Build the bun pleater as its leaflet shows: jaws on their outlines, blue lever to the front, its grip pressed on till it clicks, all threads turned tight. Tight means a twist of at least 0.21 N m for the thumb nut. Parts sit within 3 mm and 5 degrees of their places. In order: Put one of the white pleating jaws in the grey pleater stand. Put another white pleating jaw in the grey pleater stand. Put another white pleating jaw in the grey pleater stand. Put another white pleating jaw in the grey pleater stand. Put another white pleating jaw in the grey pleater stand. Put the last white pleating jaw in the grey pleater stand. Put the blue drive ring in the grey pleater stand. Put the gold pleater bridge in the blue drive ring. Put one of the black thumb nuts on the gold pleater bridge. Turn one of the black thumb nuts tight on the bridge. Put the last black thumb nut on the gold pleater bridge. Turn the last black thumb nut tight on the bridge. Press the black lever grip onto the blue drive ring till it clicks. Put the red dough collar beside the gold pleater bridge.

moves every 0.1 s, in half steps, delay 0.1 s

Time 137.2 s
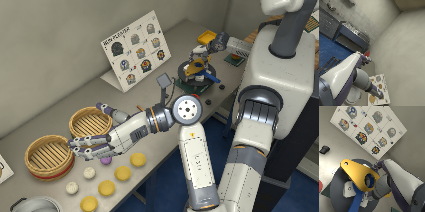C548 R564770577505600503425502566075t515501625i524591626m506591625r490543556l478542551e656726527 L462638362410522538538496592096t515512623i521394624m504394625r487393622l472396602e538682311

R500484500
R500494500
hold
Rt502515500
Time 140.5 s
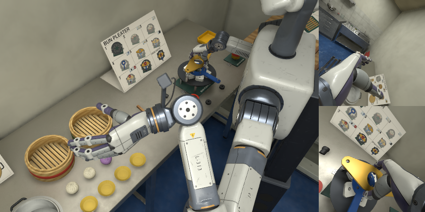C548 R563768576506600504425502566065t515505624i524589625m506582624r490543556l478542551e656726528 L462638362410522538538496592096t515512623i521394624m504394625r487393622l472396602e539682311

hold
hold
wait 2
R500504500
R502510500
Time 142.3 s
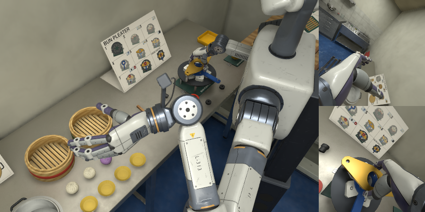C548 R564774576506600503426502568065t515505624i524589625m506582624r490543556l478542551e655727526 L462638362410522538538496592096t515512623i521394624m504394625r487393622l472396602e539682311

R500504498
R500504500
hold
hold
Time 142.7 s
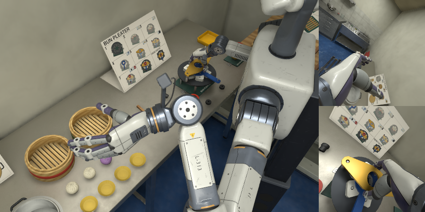C548 R564776576506600503426502567065t515505624i524589625m506582624r490543556l478542551e655727525 L462638362410522538538496592096t515512623i521394624m504394625r487393622l472396602e539682311

hold
hold
hold
R500500498t501507500i499495500m500499500
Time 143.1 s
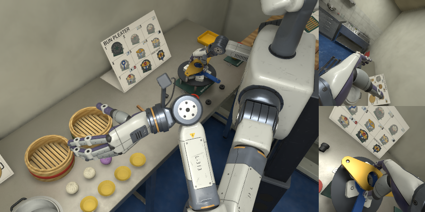C548 R564776576506600503426502568065t515505624i524589625m506582624r490543556l478542551e655727525 L462638362410522538538496592096t515512623i521394624m504394625r487393622l472396602e539682311

Rt500501500i500499500m500499500
Rt500498500i500502500m500502500
R500498500t500496500i500504500m500505500
Rt500490500i500510500m500515500r500499502l500499501
Rt500486499i500513500m500521500r500497503l501497503
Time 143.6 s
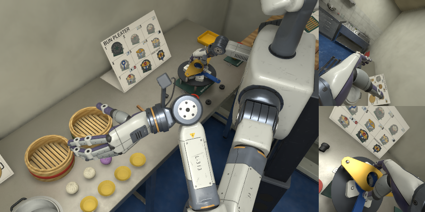C548 R564776576506600503426502567071t515502624i524592625m506584625r490543556l478542551e655727525 L462638362410522538538496592096t515512623i521394624m504394625r487393622l472396602e539682311

Rt500491500i500507501r500499505l500498504
Rt500497500i500502500m500506500r500499504l501498506
Rr500501505
Rt500502501i500499500r500499505l501500504
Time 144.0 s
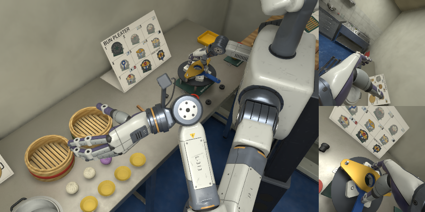C548 R564776576506600503426502568096t515491624i524602625m506604625r490541560l478540555e655727525 L462638362410522538538496592096t515512623i521394624m504394625r487393622l472396602e539682311

Rm500498500r500499504l500500502
Rr500499503l500500502
hold
hold
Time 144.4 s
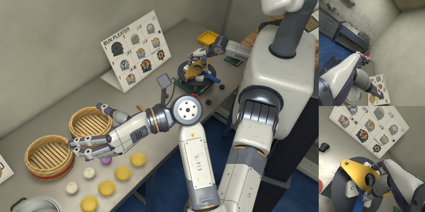C548 R564776576506600503426502568093t515493624i524601625m506601625r490540566l478539559e655727525 L462638362410522538538496592096t515512623i521394624m504394625r487393622l472396602e539682311

hold
R500496500500498500500
R503470494500492500500
R505446485500484500500
R514452458498474502500
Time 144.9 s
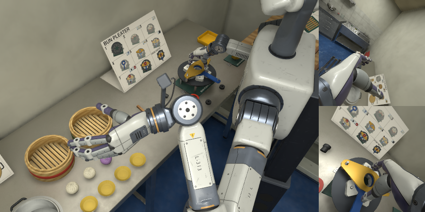C548 R564772576505600503424502565093t515493624i524601625m506601625r490540566l478539560e656726526 L462638362410522538538496592096t515512623i521394624m504394625r487393622l472396602e539682311

R522476431498466502500
R527500417498460502500
R527514415498460502500t500505500i500494500m500493500
R525526417498460502500t500511500i500488500m500487500
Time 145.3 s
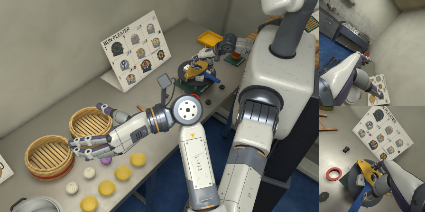C548 R569768562504600503410502544093t515493624i524601625m506601625r490540566l478539560e666718526 L463638362410521538538496592096t515512623i521394624m504394625r487393622l472396602e539682311

R525532419497460504500t500511500i500489500m500487501
R524540423495460503500t500510500i500490500m500487501
R523548427496460501500t500510500i500489500m500488500
R520558434496460501500t500511500i500489500m500489500
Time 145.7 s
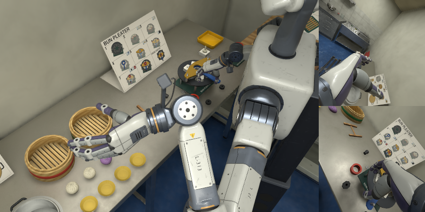C548 R574775545501600502401501517066t515505625i524587626m506585626r490540566l478539560e675709524 L462638362410522538538496592096t515512623i521394624m504394625r487393622l472396602e539682311

R518566446496462501500t500510500i500495500m500495500
R513574464496464501500t500503500i500495500m500497500
R505570481498470502500t500502500
R503544494498482500500i500498500m500498500
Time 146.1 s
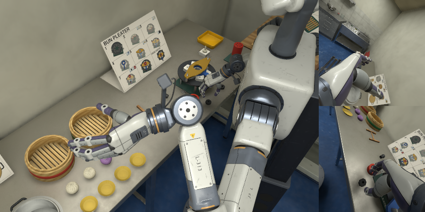C548 R577789535500600500400500490048t515515625i524578626m506577626r490540566l478539560e674703532 L463638361410522538538496592096t515512623i521394624m504394625r487393622l472396602e538682311

R500516498500492500500t500507499i500497499m500496499r500500499l501500499
R500502498500498500500t500502499m500499499r500500499l501500500
Rt500501500i501500500m500501500r500501500
Ri500502500r500500501
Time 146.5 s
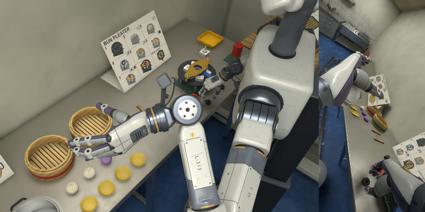C548 R577793535500600500401500485041t515519624i524574625m506574625r490540565l479539559e671702538 L462638362410522538538496592096t515512623i521394624m504394625r487393622l472396602e538682311

hold
R500500502
hold
hold
